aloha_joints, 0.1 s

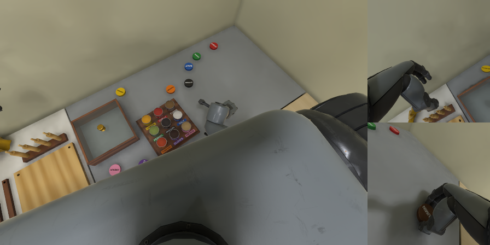R joints -22 32 -33 105 -22 -82 113, 328 -336 16, -1 -2 -100, 31 -95 1, 45, tips 16 11 123, 26 72 125, 6 72 124, -13 40 64. L joints 73 111 -82 113 -99 43 -141, 513 383 369, 1 -1 -100, -98 -19 -1, 53, tips 17 -12 124, 27 -81 125, 6 -81 125, -13 -41 66. Torso joints 880. Base. Head -23 69. Camera 102 -21 749, 33 -14 -93, -39 -92 0
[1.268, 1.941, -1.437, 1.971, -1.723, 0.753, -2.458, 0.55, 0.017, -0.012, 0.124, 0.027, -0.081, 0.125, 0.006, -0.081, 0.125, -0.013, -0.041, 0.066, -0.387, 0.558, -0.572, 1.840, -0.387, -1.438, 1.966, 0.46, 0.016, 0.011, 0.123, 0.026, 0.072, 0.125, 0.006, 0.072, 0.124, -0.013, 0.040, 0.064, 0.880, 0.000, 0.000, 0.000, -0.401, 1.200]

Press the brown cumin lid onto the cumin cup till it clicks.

[1.267, 1.943, -1.437, 1.971, -1.722, 0.751, -2.459, 0.55, 0.016, -0.012, 0.124, 0.027, -0.081, 0.125, 0.006, -0.081, 0.125, -0.013, -0.041, 0.066, -0.393, 0.561, -0.566, 1.866, -0.388, -1.457, 1.955, 0.31, 0.017, 0.026, 0.122, 0.025, 0.066, 0.123, 0.006, 0.065, 0.123, -0.013, 0.040, 0.061, 0.880, 0.000, 0.000, 0.000, -0.401, 1.200]
